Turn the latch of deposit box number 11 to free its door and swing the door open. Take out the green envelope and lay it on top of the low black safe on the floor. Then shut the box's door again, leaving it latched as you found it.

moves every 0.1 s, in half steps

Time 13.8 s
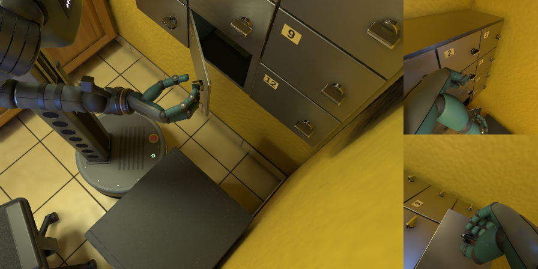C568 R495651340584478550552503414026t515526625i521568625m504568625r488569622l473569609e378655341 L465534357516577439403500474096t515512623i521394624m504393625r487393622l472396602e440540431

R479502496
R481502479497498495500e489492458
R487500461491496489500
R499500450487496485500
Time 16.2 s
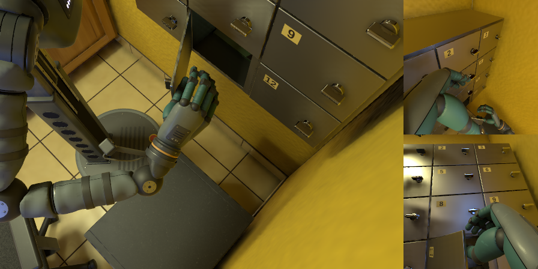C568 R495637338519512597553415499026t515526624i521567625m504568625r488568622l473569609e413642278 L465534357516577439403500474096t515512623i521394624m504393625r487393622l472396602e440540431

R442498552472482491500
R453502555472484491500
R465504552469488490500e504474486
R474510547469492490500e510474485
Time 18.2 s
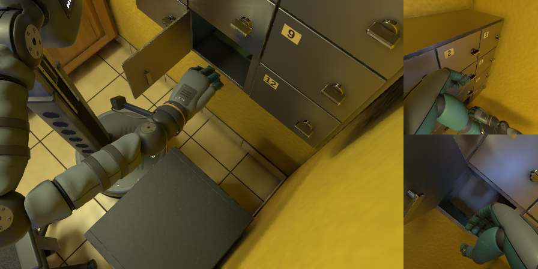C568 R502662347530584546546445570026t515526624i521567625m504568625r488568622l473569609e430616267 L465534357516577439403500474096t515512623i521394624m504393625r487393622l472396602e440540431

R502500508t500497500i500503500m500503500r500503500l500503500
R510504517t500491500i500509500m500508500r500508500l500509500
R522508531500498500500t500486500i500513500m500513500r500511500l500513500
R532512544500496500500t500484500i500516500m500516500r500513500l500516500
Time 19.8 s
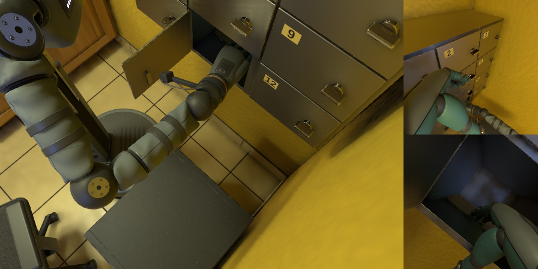C568 R522674371528583548542445572096t515488623i521607624m504608625r488607621l471604602e455638284 L465534357516577439403500474096t515512623i521394624m504393625r487393622l472396602e440540431

Rm500498500
R498504501m500497500
hold
hold
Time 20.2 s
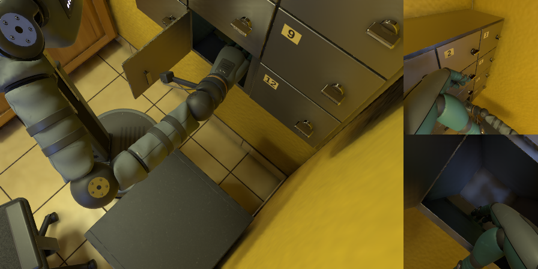C568 R522674371528583548542445572096t515487623i521607624m504608625r488607621l471604602e455638284 L465534357516577439403500474096t515512623i521394624m504393625r487393622l472396602e440540431

R493502495i499498501m500497501
R484502488
R473504477m501496501
R464504465
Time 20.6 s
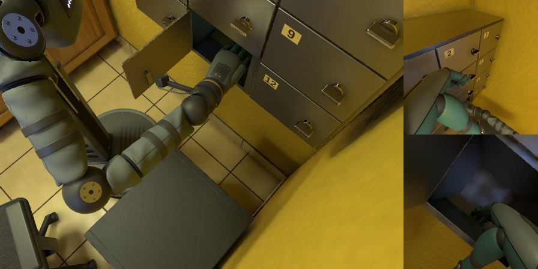C568 R519674367528583548542445572096t515487623i521607624m504608625r488607621l471604602e452637282 L465534357516577439403500474096t515512623i521394624m504393625r487393622l472396602e440540431

R457502458
R454502457
R454504457m500495501
R456504460
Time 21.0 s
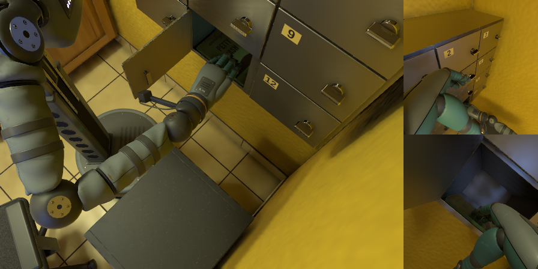C568 R510674358528583548542445572096t515487623i521606624m504607625r488607621l471604602e441634275 L465534357516577439403500474096t515512623i521394624m504393625r487393622l472396602e440540431

R466504469
R477502481i500497501
R488492491
R494482497
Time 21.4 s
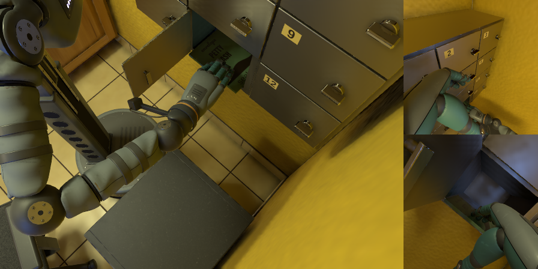C568 R506673354527584547542445572096t515487623i521604625m504604626r488607621l471604602e436631272 L465534357516577439403500474096t515512623i521394624m504393625r487393622l472396602e440540431

R496486500i500499500
Ri500502500m500502500
R497496502m500503499
hold
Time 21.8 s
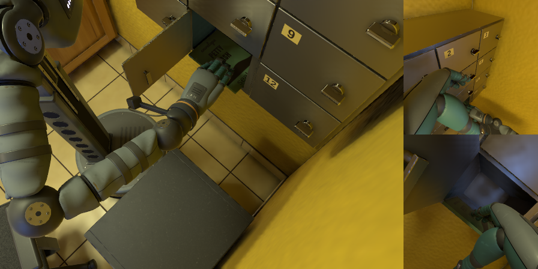C568 R506671354527584547542446572096t515487623i521605625m504605625r488607621l471604602e436629272 L465534357516577439403500474096t515512623i521394624m504393625r487393622l472396602e440540431

R498498504502500499500t500503501i500498501m500498500r500497500l501498501
R502498508509500492500t500508502i500493501m500492500r500491500l501494503
R504498511518502487500t500511501i500488500m500488500r500488500l501492504
R505498513525504483500t500512501i500488500m500488500r500488500
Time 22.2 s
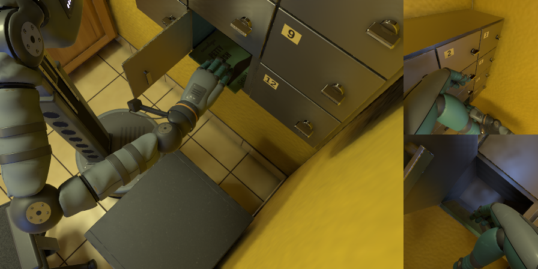C568 R507671355533577555539436566082t515497625i521593626m504595625r488596621l473597606e434634274 L465534357516577439403500474096t515512623i521394624m504393625r487393622l472396602e440540431

R508496514530504480500t500510500i500490500m500488500r500488500l500492504
R510498513530504480500t500510500i500489500m500488500r500488500l500489503
R508498514530506480500t500510500i500489500m500488500r500488500l500485502
R508498514527506482500t500510500i500489500m500488500r500488500l500486501e474568568
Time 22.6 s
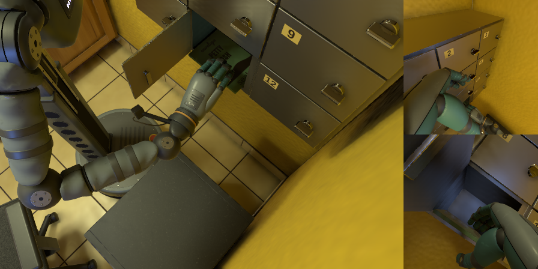C568 R510669358545556569530417548054t515510625i521580626m504580625r488580622l473582609e425652285 L465534357516577439403500474096t515512623i521394624m504393625r487393622l472396602e440540431

R507498512523504484500t500509500i500488500m500488500r500488500l500488500
R504498511519502489500t500509500i500487500m500488500r500488500l500488500
R503500510516502491500t500510500i500494500m500495500r500495500l500496500
R502498508509502492500t500511500i500496500m500495500r500496500l500496500
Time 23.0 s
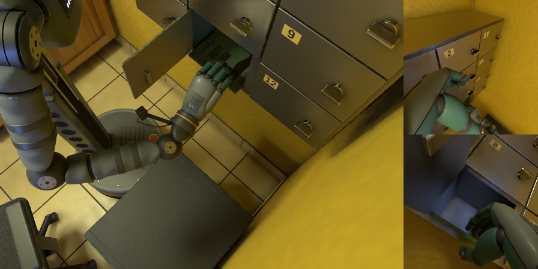C568 R512669361551542575524409535030t515522625i521567626m504568625r488568622l472571609e422661296 L465534357516577439403500474096t515512623i521394624m504393625r487393622l472396602e440540431

R501498506504500495500t501507498i500494498m500497499
R499498503502500499500t500502500i500498500m500498500
Rt500503499i500499500
R497500502t501511497i500496499m500498499
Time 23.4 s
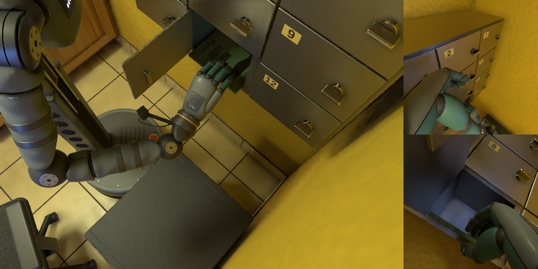C568 R512668361552541575523409534021t515528624i521564625m504565625r488566622l472568609e423662298 L465534357516577439403500474096t515512623i521394624m504393625r487393622l472396602e440540431

Rt500501500i501500500m500499500
Ri500502500m500501500
Rm500501501
Rt500502500i500497500m500496500r500495500l500495500
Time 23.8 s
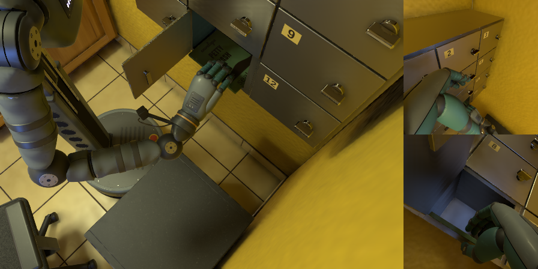C568 R512669361552541575523409534021t515529624i521564625m504565625r488566622l472568609e422662298 L465534357516577439403500474096t515512623i521394624m504393625r487393622l472396602e440540431

Rt500504500i500497500
Ri500497500m500495500r500495500l500495500
Rt500503500i500496500m500495500r500495500l500495500
Rt500503500m500495500r500495500l500494500
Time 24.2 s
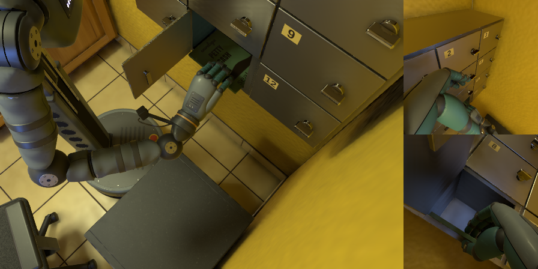C568 R512669361552541575523409534011t515533624i521559625m504559626r488559622l472561609e422662298 L465534357516577439403500474096t515512623i521394624m504393625r487393622l472396602e440540431

Rt500503500i500496500m500499500r500495500l500494500
Rt500503500i500496500r500495500l500494500
Rt499500500i500501500m500498499l500497500
Rt500506498i500498499m500496499r500498499
Rt501513495i500494497m500495498r500497499
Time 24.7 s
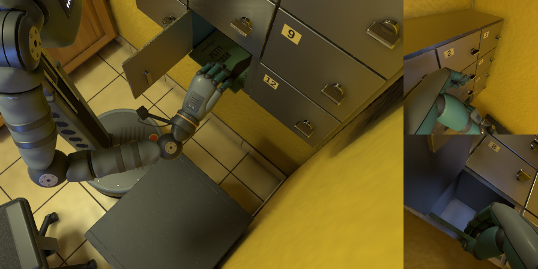C568 R512668361552541575523409534007t515535624i521558625m504558626r487556622l472554609e422662298 L465534357516577439403500474096t515512623i521394624m504393625r487393622l472396602e440540431

R499500503t502516494i500492497m500495498
Rr500496498
R496500500502500499500i499493498m500494498
R491500496
R483500487505500497500r501497499
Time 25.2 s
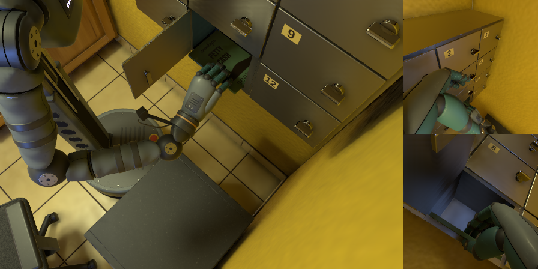C568 R512668360552539576522408533006t515536623i521557625m504557626r487555622l472554609e422662299 L465534357516577439403500474096t515512623i521394624m504393625r487393622l472396602e440540431

R474500476509500495500
R468500468512500493500
R462498462514500492500
R460498454512500493500
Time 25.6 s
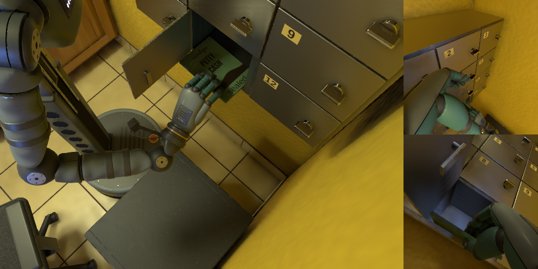C568 R505668353554530579517405525005t516537623i521557625m504557625r488555622l472554609e416662299 L465534357516577439403500474096t515512623i521394624m504393625r487393622l472396602e440540431

R458500448509500492500
R458498443508500493500
R459498441507500496500
R467498450t501513496i500492497l500499500
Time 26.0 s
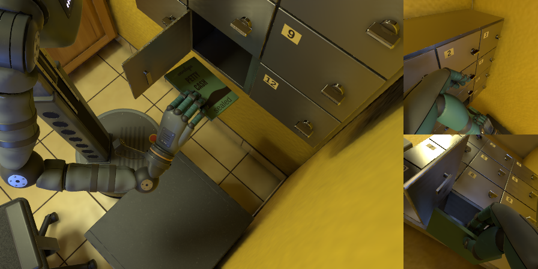C568 R496668340555522580513403518003t516539622i521558625m504556625r488554621l472554609e409660297 L465534357516577439403500474096t515512623i521394624m504393625r487393622l472396602e440540431

R477498467503498498500t500511497i500489496m501495498r500498499
R486498483
R493500495
hold
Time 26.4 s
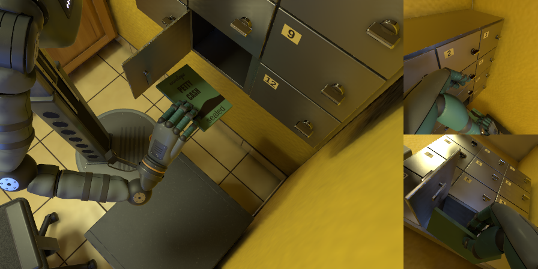C568 R493668335555521581512402517003t516538623i521557625m504555625r488554621l472554609e407658295 L465534357516577439403500474096t515512623i521394624m504393625r487393622l472396602e440540431

hold
hold
R498502501 L497502502
R498510501e500516504 L497512502e500512500
R499522503e499528505 L498524504e498526501
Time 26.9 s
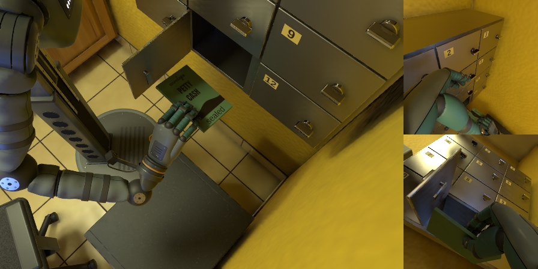C568 R493669335555521581512402517003t516538623i521557625m504555625r488554621l472553609e407659296 L465535357516577439403500474096t515512623i521394624m504393625r487393622l472396602e440541431

R499532503e498538501 L496534505e499536498
R499542503e501542502 L495542503e503542501
R497552502e504544502 L497552502e506544506
R497546502e503542501 L498548504e503542505
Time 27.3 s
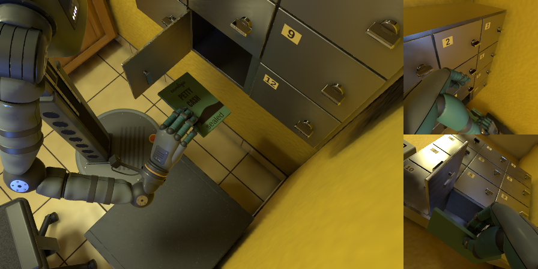C568 R493679335555521581512402517003t516538623i521557625m504555625r488554621l472553609e408668296 L465545357516577439403500474096t515512623i521394624m504393625r487393622l472396602e441550432

R498540501t499512496e500540500 L498540504e500542500
R499538503e500540500 L498538504e501540497
R498538501e500540500 L497540502e502540499
R498538501e500540500 L497540502e500540500
